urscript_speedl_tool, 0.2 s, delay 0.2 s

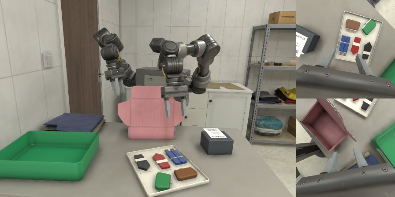R -148 253 1079, 23 97 -12, -48 0 -88, 46. L 126 295 857, 9 97 -24, -94 0 -35, 63. Base. Camera 504, 0 26 97, 100 -2 0

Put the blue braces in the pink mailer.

speedl(in_tool([0.000, 0.000, 0.000, 0.00, 0.00, 0.00]), a=5) # right
rq_move(149) # right
speedl(in_tool([-0.025, 0.014, 0.244, 0.00, 0.00, 0.00]), a=5) # left
rq_move(108) # left
set_base([0.000, 0.000, 0.00])
